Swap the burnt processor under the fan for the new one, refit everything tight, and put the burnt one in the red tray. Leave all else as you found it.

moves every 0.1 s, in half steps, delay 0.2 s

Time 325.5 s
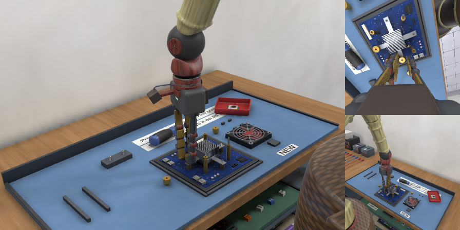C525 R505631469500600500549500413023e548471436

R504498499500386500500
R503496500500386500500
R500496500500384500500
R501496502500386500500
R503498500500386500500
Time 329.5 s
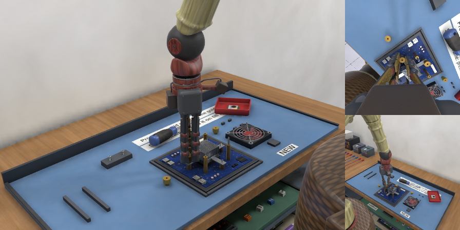C525 R505631469500600500493500600016e548471436

R502498499498614501500
R502498499498614501500
R502498499498616501500
R502498499498616501500
R502498499500614503500
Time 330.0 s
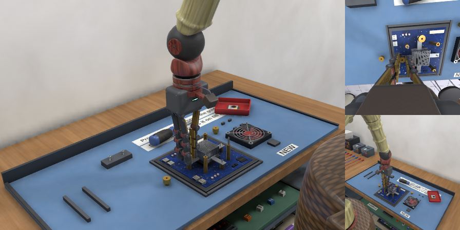C525 R505631469500600500583499556016e548471436

R502498499500614503500
R502498499500614503500
R502498499500614503500
R502498499500614503500
R502498499498614501500
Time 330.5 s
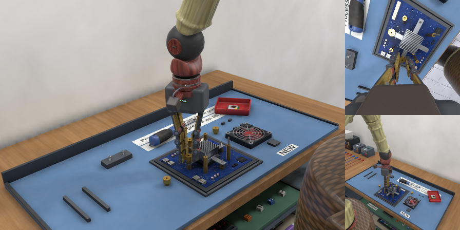C525 R505631469500600500590500456016e548471436

R502498499498614501500
R502498499500614500510
R503498500500614500508
R503498500500608500500
R503498500501568502500
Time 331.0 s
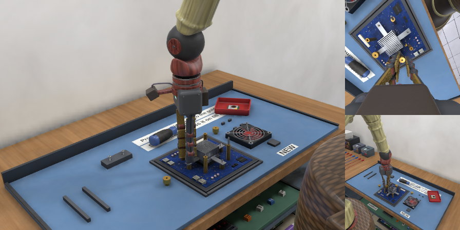C525 R505631469500600500508500400016e548471436

R503498500501526502500
hold
hold
R502496499
hold
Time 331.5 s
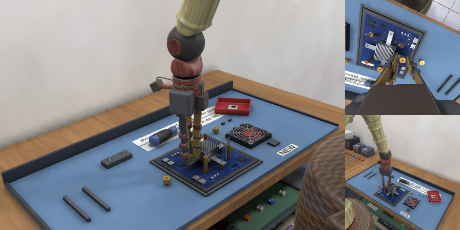C525 R505631469500600500457500410026e548471436

hold
hold
R503496498500454500500
R503496498500408500500
R502496499500388500500
R503496500500386500500
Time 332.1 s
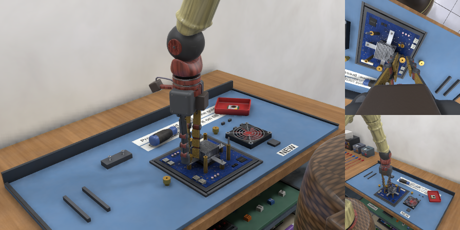C525 R505631469500600500469500405024e548471436

R503498500500384500500
R504498499500386500500
R504496499502386499500
R503496500502386499500
R502496499500386500500
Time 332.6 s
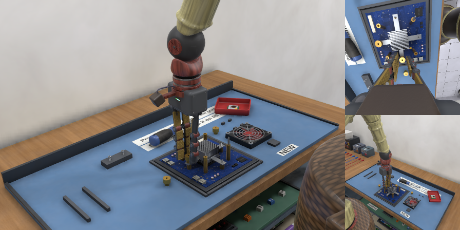C525 R505631469500600500566500425024e548471436

R503498500500386500500
R503496500500386500500
R503496500500386500500
R500496500500386500500
R502498499500386500500
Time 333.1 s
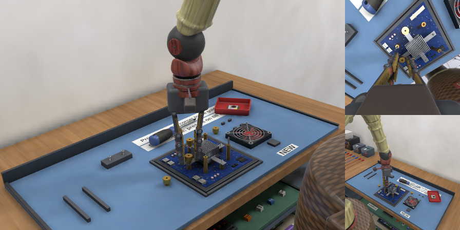C525 R505631469500600500598500519024e548471436

R502498499500386500500
R503496500501386502500
R503496500501386502500
R502496499502384499500
R502498499502384499500
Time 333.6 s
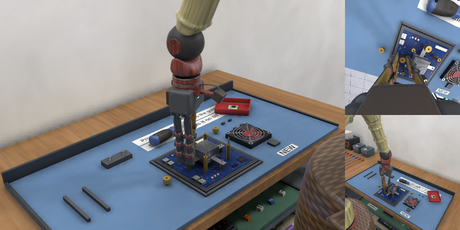C525 R505631469500600500533500594024e548471437

R500498500500386500500
R502496499500386500500
R502496499501386502500
R503496498501386502500
R503496498500386500500
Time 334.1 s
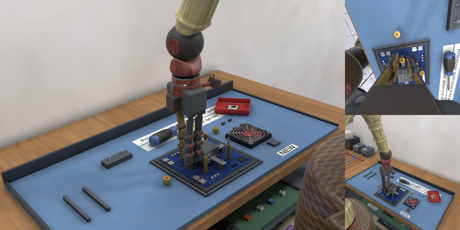C525 R505631469500600500434500576024e548471437

R502496499502386499500
R502498499502386499484
R504498499500386500500
R504496499500394500500
R504496499501432502500
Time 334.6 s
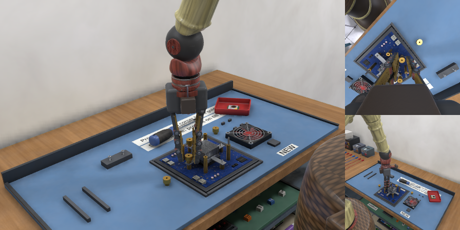C525 R505631469500600500402500481024e547471436

hold
R504498499500496500500
hold
hold
hold
